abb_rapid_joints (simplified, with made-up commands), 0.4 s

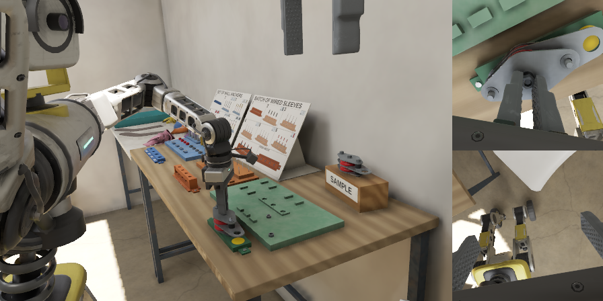R joints -22 147 49 78 -41 107 -148, 398 -243 1310, 0 0 -100, 0 -100 0, 110. L joints 106 63 -123 122 -94 71 -147, 358 260 912, 0 0 -100, -42 -91 0, 12. Torso joints 433. Base. Camera 246 -583 1308, 15 95 -27, 98 -18 -9
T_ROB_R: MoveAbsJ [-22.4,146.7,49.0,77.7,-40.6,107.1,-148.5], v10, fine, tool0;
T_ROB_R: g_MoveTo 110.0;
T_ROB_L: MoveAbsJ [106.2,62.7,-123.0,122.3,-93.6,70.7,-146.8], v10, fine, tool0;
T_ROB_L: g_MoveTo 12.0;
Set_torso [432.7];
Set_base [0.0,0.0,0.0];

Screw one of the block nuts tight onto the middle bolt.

T_ROB_L: MoveAbsJ [106.2,62.9,-123.0,122.3,-93.7,70.6,-147.8], v10, fine, tool0;
T_ROB_L: g_MoveTo 22.1;
